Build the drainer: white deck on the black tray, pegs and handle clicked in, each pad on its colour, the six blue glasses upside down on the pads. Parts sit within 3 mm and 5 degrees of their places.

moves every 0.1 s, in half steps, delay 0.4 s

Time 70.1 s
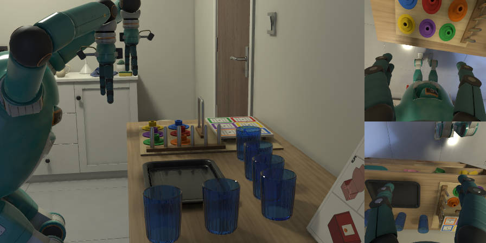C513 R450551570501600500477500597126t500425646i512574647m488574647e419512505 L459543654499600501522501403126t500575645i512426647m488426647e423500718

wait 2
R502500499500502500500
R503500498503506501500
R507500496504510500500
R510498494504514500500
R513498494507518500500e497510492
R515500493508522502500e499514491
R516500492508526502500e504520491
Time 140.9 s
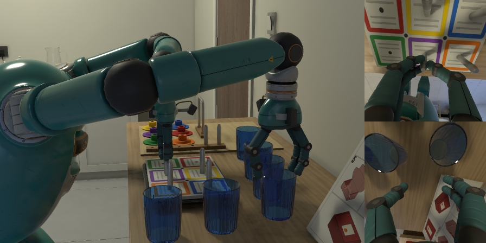C513 R552571462499600502593500538070t500456645i512543646m488543646e484526432 L493586529500600503513503401000t500510644i512493646m488493645e488521602

L506514501
hold
L498514501
L494514502
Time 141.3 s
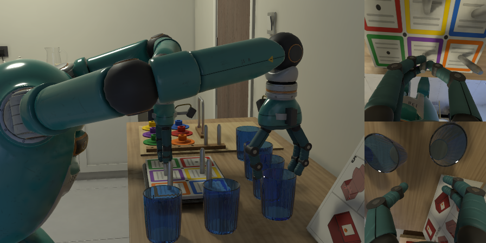C513 R552571462499600502593500538070t500456645i512543646m488543646e484526432 L493588529500600503513503401000t500510644i512494645m488493645e489521602

L497514502
L503514501
hold
L501516502e501504502
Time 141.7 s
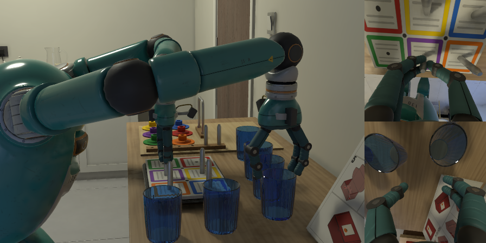C513 R552571462499600502593500538070t500456645i512543646m488543646e484526432 L493588529500600503513503401000t500510644i512494645m488493645e489521602

L497516502e500500500
L494516502
L498516501
L503516501
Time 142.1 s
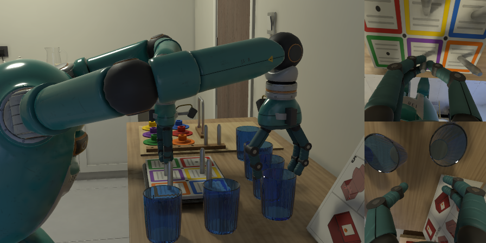C513 R552571462499600502593500538070t500456645i512543646m488543646e484526432 L493588529500600503513503401000t500510644i512494645m488493645e489521602

hold
L503518501
L501518502
L498518501
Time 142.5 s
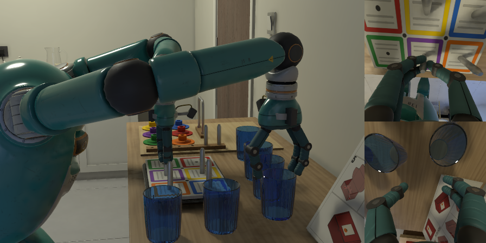C513 R552571462499600502593500538070t500456645i512543646m488543646e484526432 L493588529500600503513503401000t500510644i512494645m488493645e488521602

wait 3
L498518501t500493497i500504499m500504499
Lt500499499i500498500m500499500
L498520501t500506501i500491502m500492502
L498518501t500509501i500489502m500490502
L499502503t500508502i500488503m500490502
L499482503t500505501
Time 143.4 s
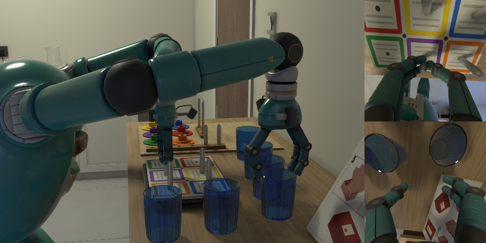C513 R552571462499600502593500538070t500456645i512543646m488543646e484526432 L493588529500600503513503401000t500510644i512494645m488493645e488521602

L498462504t500501500i500497500m500498500
L500450504i500500499
L504442514i500501500
L510442527
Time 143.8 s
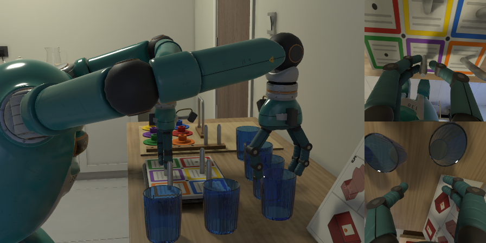C513 R552571462499600502593500538070t500456645i512543646m488543646e484526432 L493589529500600503513503401018t500518645i512483647m488483647e489521602

L519452549
L528466570
L535480589498502501500e485498581
L538490601e479504591
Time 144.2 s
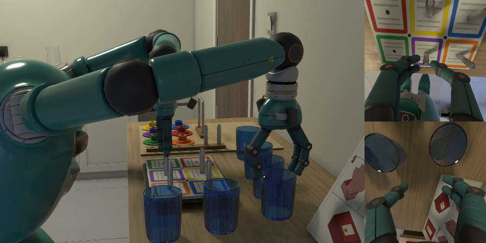C513 R552571462499600502593500538070t500456645i512543646m488543646e484526432 L493578531500600503513503401019t500518645i512482647m488482647e486516605

L541498606e475508591
L541502606500500500500
L541504606
L540506605500500500500
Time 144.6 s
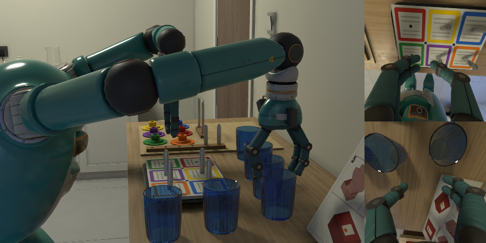C513 R552572462499600502593500538070t500456645i512543646m488543646e484526432 L500572547499600502512502401019t500518645i512482647m488482647e483515622

L542510604499500498500
L542514604
L540518605e464516556
L539520603500500500500e466514547
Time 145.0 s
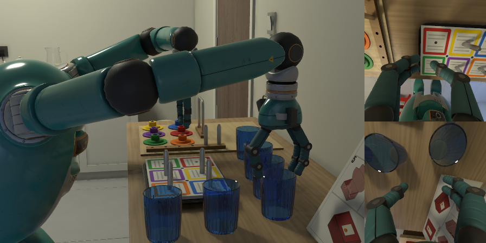C513 R552571462499600502593500538070t500456645i512543646m488543646e484526432 L508572570499600501512502401019t500518645i512482647m488482647e477519640

L536520591e471516540
L530518578e477516531
L522514554e486510518
L513510532
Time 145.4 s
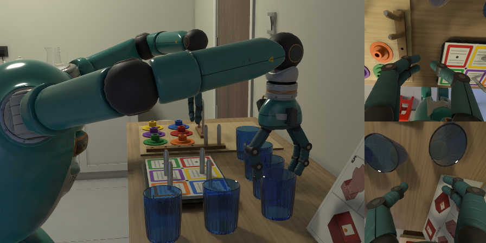C513 R552571462499600502593500538070t500456645i512543646m488543646e484526432 L517575593500600500512501401019t500518645i512482647m488482647e469523652

L507504515
hold
hold
hold
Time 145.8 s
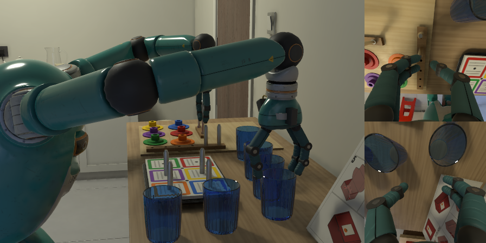C513 R552571462499600502593500538070t500456645i512543646m488543646e484526432 L523579607499600500512500401019t500518645i512482647m488482647e466525656

hold
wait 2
L499506498
L499512498
L500524500
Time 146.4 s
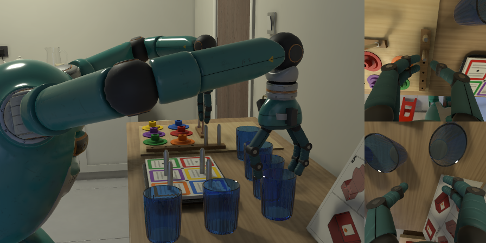C513 R552571462499600502593500538070t500456645i512543646m488543646e484526432 L523579609500600500512500401019t500518645i512482647m488482647e466525657

L500532500t500497500i500505500m500504500
L500534500t500496500i500506500m500505500
L500530500t500496501i500506500m500505500
L500522500t500496501i500506500m500505500
L500512500t500495500i500506500m500505500
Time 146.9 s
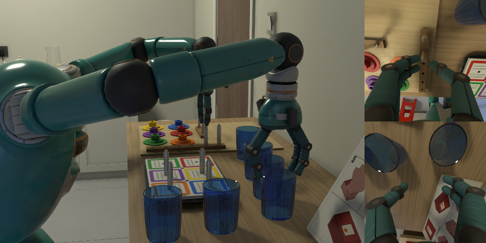C513 R552571462499600502593500538070t500456645i512543646m488543646e484526432 L523583608500600500512500401019t500518645i512483647m488482647e466527657

L499506498t500494500i500506500m500505500
Lt500498499i500502499m500501499
Lt500496498i500503498m500503498
Lt500493496i500505497m500506497
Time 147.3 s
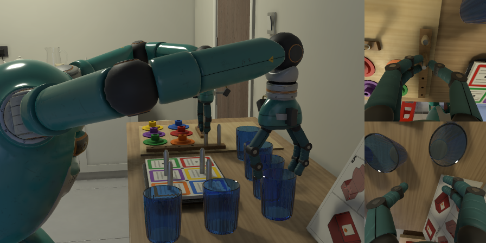C513 R552571462499600502593500538070t500456645i512543646m488543646e484526432 L523588608500600500512500401007t500513646i512490647m488488647e466529657

L501496502t500491496i500507497m500507497
L500490500
L498480494
L497472483i500505498m500507497
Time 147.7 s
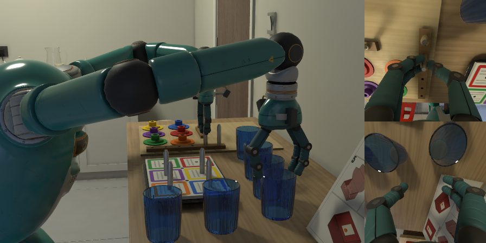C513 R552571462499600502593500538070t500456645i512543646m488543646e484526432 L523589608500600500512500401004t500511646i512492647m488489646e466529657

L494468461
L489472438
L484480415503500501500e532478456
L482486400
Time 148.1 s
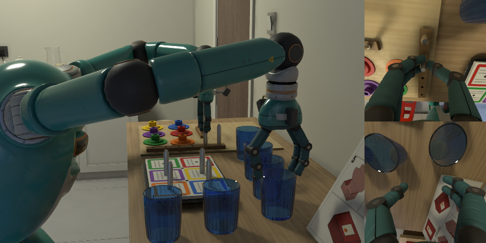C513 R552571462499600502593500538070t500456645i512543646m488543646e484526432 L523586607500600500512500401002t500510645i512493646m488490646e467528657

L481492391503500501500
L482498389503500501500
L480504390
L481510394503498501500
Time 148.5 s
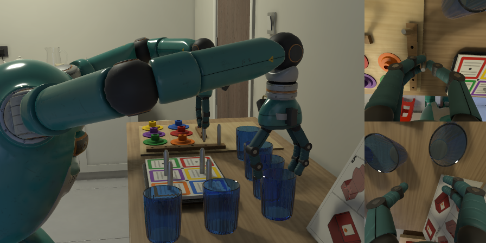C513 R552571462499600502593500538070t500456645i512543646m488543646e484526432 L520581593500600502512502401002t500510645i512493646m488490646e473524648

L484510411e527492431
L488510432
L492506458
L498504478
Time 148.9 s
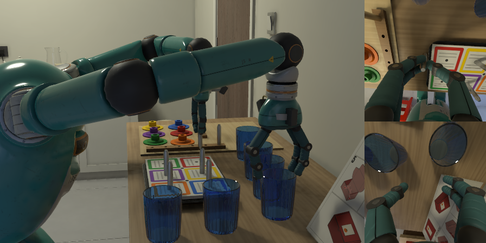C513 R552571462499600502593500538070t500456645i512543646m488543646e484526432 L516581569499600504512504401002t500510645i512494646m488490646e483523632

L499502491
hold
hold
hold
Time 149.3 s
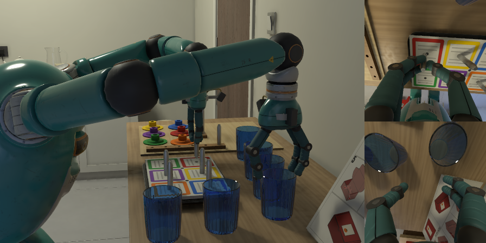C513 R552571462499600502593500538070t500456645i512543646m488543646e484526432 L514582556499600505513505401002t500510645i512494646m488490646e485523623

hold
L501502502
L501504502
L499506503498500501500
L498508501497500502500
L500510500
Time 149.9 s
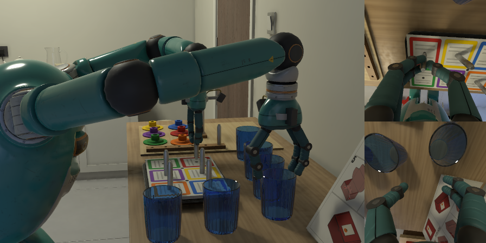C513 R552571462499600502593500538070t500456645i512543646m488543646e484526432 L514583556499600504512504401002t500510645i512494646m488490646e486523623

L500510500
L500510500
L500510500
L500510500501500502500
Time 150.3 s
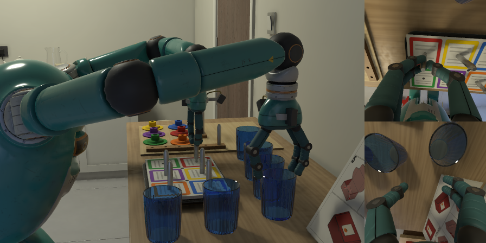C513 R552571462499600502593500538070t500456645i512543646m488543646e484526432 L514584556498600503513503401002t500510645i512494646m488490646e486524624

Li500503499m500508497
Li500505498m500506498
hold
hold
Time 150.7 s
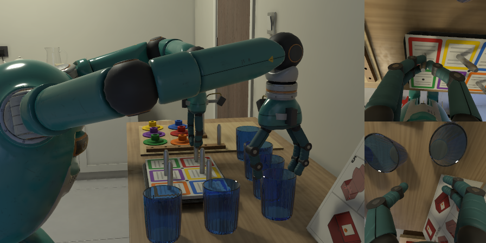C513 R552571462499600502593500538070t500456645i512543646m488543646e484526432 L514585556499600503512503401001t500510645i512494646m488490646e486525624

L501516502t500491496i500506497m500508497
L501524502
L498524501i500505498
L496522500
L501520502
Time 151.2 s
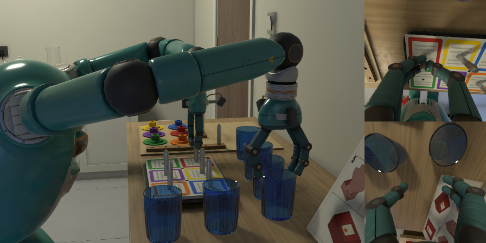C513 R552571462499600502593500538070t500456645i512543646m488543646e484526432 L514586556498600503512503401000t500509644i512495645m488490646e486525624

L507516503
L508514505
hold
L498516504
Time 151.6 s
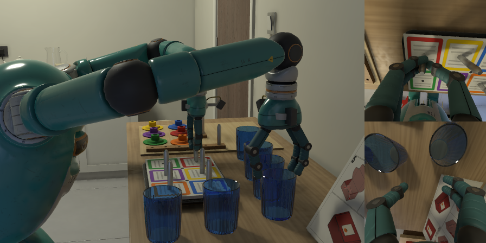C513 R552571462499600502593500538070t500456645i512543646m488543646e484526432 L513588556498600503512503401000t500509644i512498643m488491645e486526624

L494516502
L499516503
L505514504
L507516503
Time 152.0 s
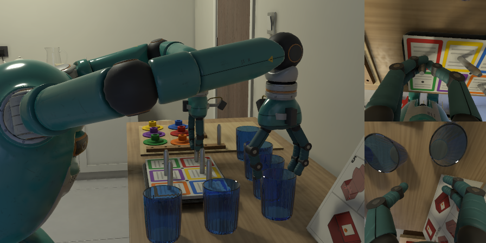C513 R552571462499600502593500538070t500456645i512543646m488543646e484526432 L514588556498600503512503401000t500509644i512498644m488491645e486526624

hold
L499516503
L495516503
L498516504
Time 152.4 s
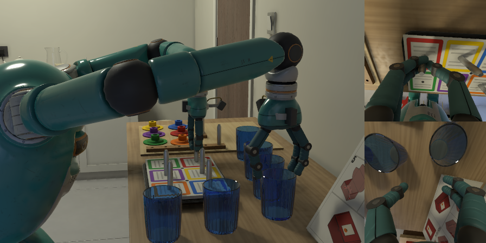C513 R552571462499600502593500538070t500456645i512543646m488543646e484526432 L514588556498600503512503401000t500509644i512498643m488491645e486526624

L505516504
hold
L505516504
L502516503
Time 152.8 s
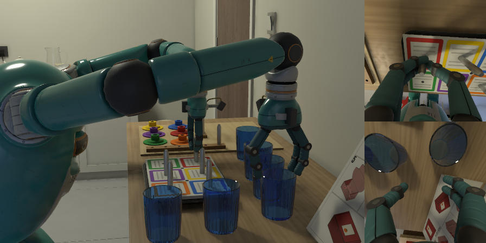C513 R552571462499600502593500538070t500456645i512543646m488543646e484526432 L513588556498600503512503401000t500509644i512499643m488491645e486526624

L499518503
hold
L499516503
hold
